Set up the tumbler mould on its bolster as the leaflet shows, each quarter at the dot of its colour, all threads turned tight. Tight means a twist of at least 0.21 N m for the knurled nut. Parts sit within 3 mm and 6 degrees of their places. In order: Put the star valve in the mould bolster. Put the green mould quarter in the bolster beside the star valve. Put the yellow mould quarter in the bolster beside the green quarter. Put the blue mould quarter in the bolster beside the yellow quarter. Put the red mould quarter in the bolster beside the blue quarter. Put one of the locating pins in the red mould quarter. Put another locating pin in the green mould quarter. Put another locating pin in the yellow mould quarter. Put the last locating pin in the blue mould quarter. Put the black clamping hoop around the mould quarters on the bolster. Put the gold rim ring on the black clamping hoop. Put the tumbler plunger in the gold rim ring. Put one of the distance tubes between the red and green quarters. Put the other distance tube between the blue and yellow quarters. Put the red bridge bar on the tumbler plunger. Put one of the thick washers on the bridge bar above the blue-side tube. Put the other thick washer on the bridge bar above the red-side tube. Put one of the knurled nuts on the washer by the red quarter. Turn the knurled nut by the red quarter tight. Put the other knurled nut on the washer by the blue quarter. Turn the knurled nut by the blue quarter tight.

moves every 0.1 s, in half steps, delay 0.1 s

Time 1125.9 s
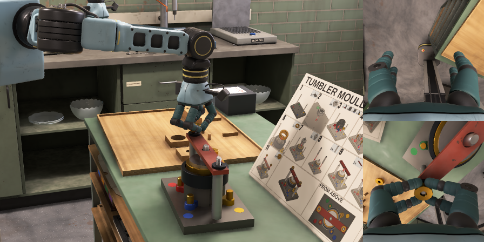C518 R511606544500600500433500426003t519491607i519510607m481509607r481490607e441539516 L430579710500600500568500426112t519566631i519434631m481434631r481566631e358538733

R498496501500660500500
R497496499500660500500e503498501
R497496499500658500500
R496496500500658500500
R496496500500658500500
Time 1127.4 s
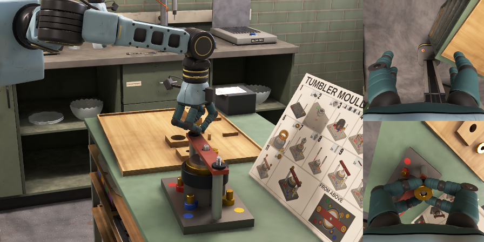C518 R511606544500600500563500577003t519491607i519510608m481509607r481491608e441535517 L430579710500600500568500426112t519566631i519434631m481434631r481566631e358538733

hold
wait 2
Rt500507496m500490493
R498496501502494499500t500503497i500494495m500494495r500506495
R498496501502476499500t500497500i500501499m500502499r500498499
R498496501500450500500t500492501i500507501m500507501r500493501
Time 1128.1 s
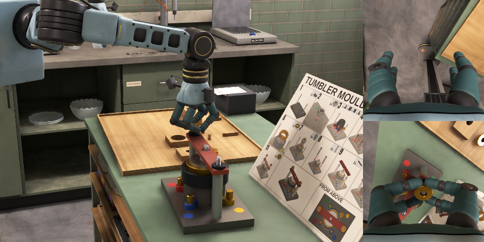C518 R511606544500600500568500573003t519491607i519510608m481509607r481490608e441535517 L430579710500600500568500426112t519566631i519434631m481434631r481566631e358538733

R496496500500412500500t500492502i500508502m500508502r500492502
R496496500500376500500t500493502i500508502m500508502r500493502e502508499
R496498500500352500500i500505501m500505501r500495501
R496498502500342500500t500499500i500501500m500502500r500499500e501514497
R496498502500338500500t500501500m500499500
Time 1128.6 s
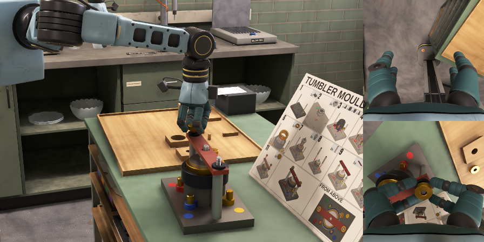C518 R512605544500600500516500599021t519481609i519518609m481518609r481482609e441536517 L430579710500600500568500426112t519566631i519434631m481434631r481566631e358538733

R496498502500336500500m500499500
R496498500500336500500e502508499
R497498499500336500500
R497498499500336500500e499510498
R497498499499336498500
